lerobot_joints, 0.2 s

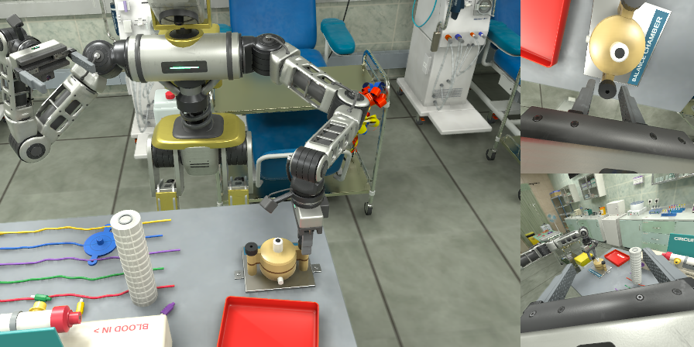R joints 35 41 35 140 -80 90 9, 326 -223 399, 65 75 -13, 75 -66 1, 110. L joints 78 41 -71 73 -102 98 -56, 542 276 95, 0 0 -100, -100 -7 0, 39. Torso joints 437. Camera 1296 166 867, -79 2 -61, 3 100 -2
{"right_j1.pos": 34.8, "right_j2.pos": 40.7, "right_j3.pos": 35.1, "right_j4.pos": 139.7, "right_j5.pos": -79.8, "right_j6.pos": 89.6, "right_j7.pos": 8.9, "right_grip.pos": 100, "left_j1.pos": 77.6, "left_j2.pos": 40.7, "left_j3.pos": -70.5, "left_j4.pos": 73.1, "left_j5.pos": -102.3, "left_j6.pos": 97.7, "left_j7.pos": -55.8, "left_grip.pos": 36, "t1.pos": 436.6}

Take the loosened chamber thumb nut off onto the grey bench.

{"right_j1.pos": 34.8, "right_j2.pos": 40.7, "right_j3.pos": 35.1, "right_j4.pos": 139.7, "right_j5.pos": -79.8, "right_j6.pos": 89.6, "right_j7.pos": 8.9, "right_grip.pos": 100, "left_j1.pos": 78.5, "left_j2.pos": 40.9, "left_j3.pos": -72.1, "left_j4.pos": 72.9, "left_j5.pos": -101.3, "left_j6.pos": 96.9, "left_j7.pos": -85.3, "left_grip.pos": 36, "t1.pos": 436.5}
